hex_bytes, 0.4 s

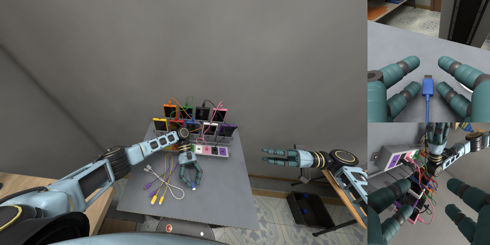R 350 471 236, -96 21 21, -29 -78 -55, 41, tips 19 -29 131, 19 29 131, -19 29 131, -19 -29 131. L 39 583 165, 24 42 -88, -96 0 -26, 20, tips 19 18 131, 19 -18 131, -19 -18 131, -19 18 131. Base. Camera 621, 0 75 67, 100 0 0

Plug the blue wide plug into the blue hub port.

800800800800800800A148008008008008008008008008008008008007C08068397EA808805D08800800800800800800800800800800800800800800800
